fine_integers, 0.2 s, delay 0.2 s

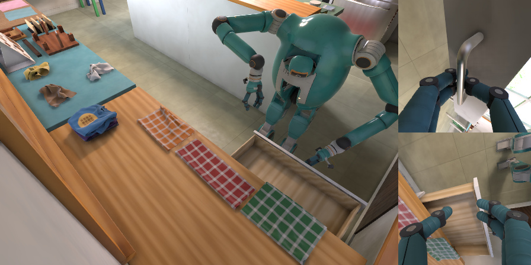R 396 -65 926, 14 18 -97, -97 24 -9, 40, tips 0 -29 146, 12 28 147, -12 28 147. L 347 283 689, 80 -39 -45, 49 1 87, 0, tips 0 -3 140, 12 -2 144, -12 -3 144. Base. Camera 1246 413 1761, -46 -48 -74, -72 70 0
39626,-6469,92559,-18108,22862,852,3997,0,-2931,14571,1151,2765,14677,-1151,2786,14670,34705,28271,68875,16286,13018,5520,0,0,-336,13970,1151,-231,14374,-1152,-317,14435,0,0,0

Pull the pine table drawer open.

39615,-6463,92571,-18108,22861,847,4011,0,-2876,14567,1151,2777,14671,-1151,2802,14666,34041,28377,68668,16316,13054,5486,0,0,-1946,12861,1152,1409,13474,-1151,1308,13452,-3,-2,0
